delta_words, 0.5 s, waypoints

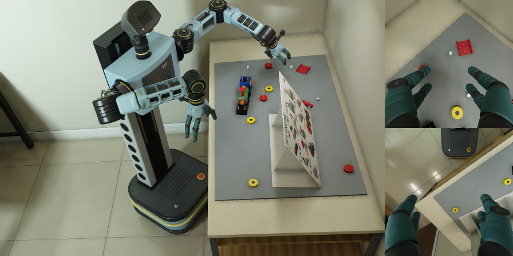R -109 1137 1083, 0 100 0, 60 0 80, 112, tips 19 -66 131, 19 66 131, -19 66 131, -19 -66 131. L 276 1296 1662, 35 87 34, 68 2 -74, 67, tips 19 42 131, 19 -41 131, -19 -42 131, -19 42 131. Base. Camera 2213, -9 72 68, 99 13 0

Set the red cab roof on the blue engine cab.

R down 1 near 3 tipaway 0 L near 3 tipaway 0 open 1t500500500i500500500m500499500r500500500 B478545446
